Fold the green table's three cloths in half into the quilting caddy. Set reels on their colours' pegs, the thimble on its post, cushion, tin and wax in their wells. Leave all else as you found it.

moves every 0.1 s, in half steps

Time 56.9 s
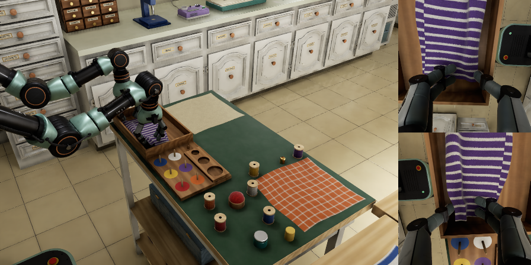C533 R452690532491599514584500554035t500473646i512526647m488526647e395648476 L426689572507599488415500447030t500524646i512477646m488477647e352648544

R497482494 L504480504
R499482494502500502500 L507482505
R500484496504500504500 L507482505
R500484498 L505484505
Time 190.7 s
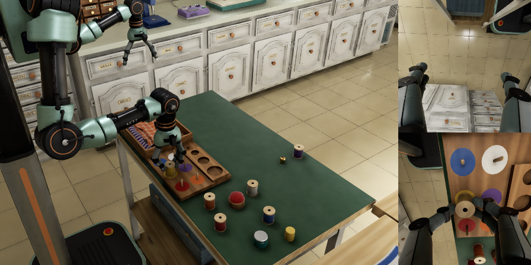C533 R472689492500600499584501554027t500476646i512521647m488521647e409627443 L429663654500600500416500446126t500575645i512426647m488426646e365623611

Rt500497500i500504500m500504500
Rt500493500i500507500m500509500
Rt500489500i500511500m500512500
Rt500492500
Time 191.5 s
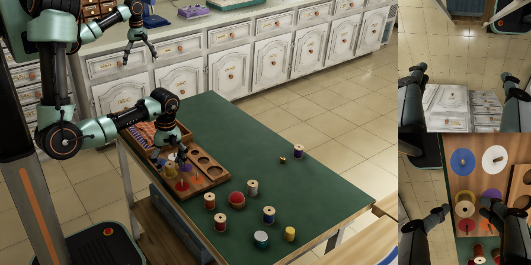C533 R472689492500600499584501554051t500465646i512534647m488534647e409627443 L429663654500600500416500446126t500575645i512426647m488426646e365623611

R498474498
R498470498
R498470500
R500470500
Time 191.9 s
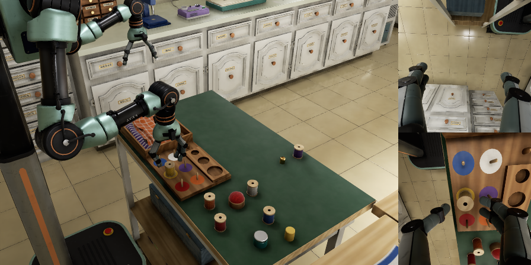C533 R471683492500600499584500554051t500465646i512534647m488534647e411626441 L429663654500600500416500446126t500575645i512426647m488426646e365623611

R500478498
R498488498
hold
hold
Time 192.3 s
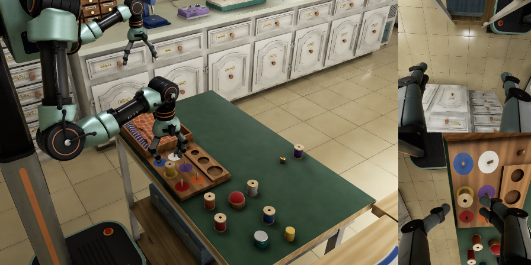C533 R472680492500600499584500554051t500465646i512534647m488534647e412626440 L429663654500600500416500446126t500575645i512426647m488426646e365623611

R507496489
R516494478
R521492469
R520490465
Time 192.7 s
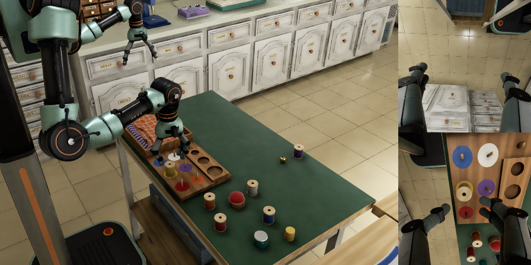C533 R474679488500600499584501554051t500465646i512534647m488534647e417623434 L429663654500600500416500446126t500575645i512426647m488426646e365623611

R524490463
R526490463
R528492461
R529494456
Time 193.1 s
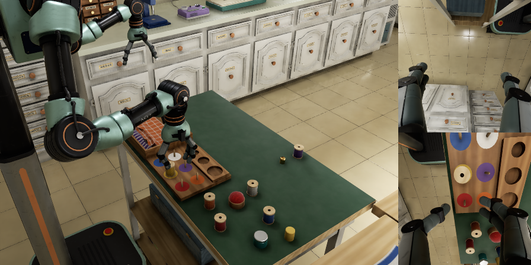C533 R480677480500600499584501554051t500465646i512534647m488534647e427613422 L429663654500600500416500446126t500575645i512426647m488426646e365623611

R531496452
R533498452502500500500
R533500452
R532498450
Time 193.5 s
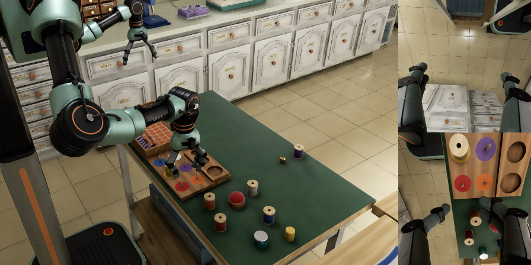C533 R488677470500600500584500554051t500465646i512534647m488534647e437599412 L429663654500600500416500446126t500575645i512426647m488426646e365623611

R534498448
R536498447
R534500446
R534500448
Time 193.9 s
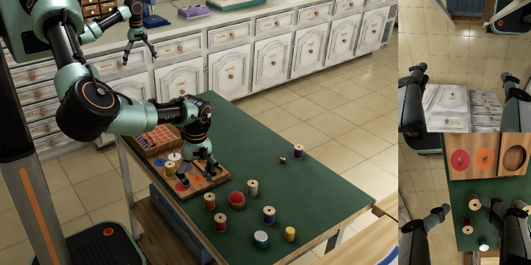C533 R496677458500600500584500554051t500465646i512534647m488534647e445585407 L429663654500600500416500446126t500575645i512426647m488426646e365623611

R532500450
R532502450
R532504450
R532508448
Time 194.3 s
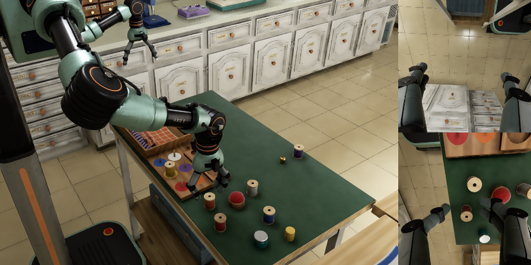C533 R504678447500600500584500554051t500465646i512534647m488534647e449578406 L429663654500600500416500446126t500575645i512426647m488426646e365623611

R530514450
R527522455
R520524467
R512526480
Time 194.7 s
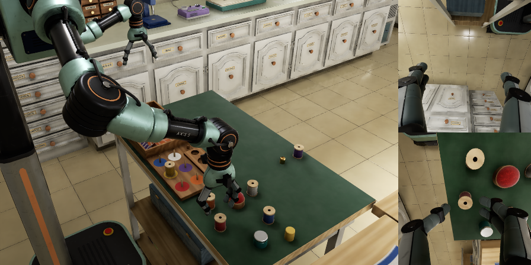C533 R510683437499600501584500554051t500465646i512534647m488534647e448585408 L429663654500600500416500446126t500575645i512426647m488426646e365623611

R505530491
R500534498
R498534500
R498532500
